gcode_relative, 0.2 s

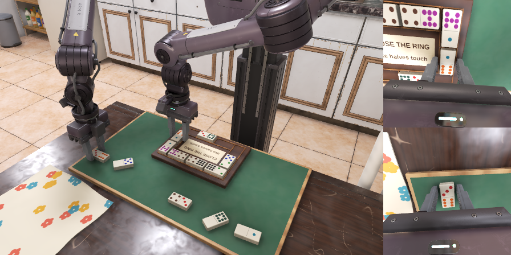R 529 -264 789, 1 1 -100, -100 -4 -1, 37. L 345 -90 804, 0 0 -100, 0 -100 0, 37. Base. Camera 948 323 1354, -69 -42 -58, -52 85 0

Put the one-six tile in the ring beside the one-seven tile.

T1 G91 G1 X0.0 Y0.0 Z0.0 A0.0 B0.0 C0.0 S0.0
T2 G91 G1 X0.0 Y0.0 Z0.0 A0.0 B0.0 C0.0 S38.1
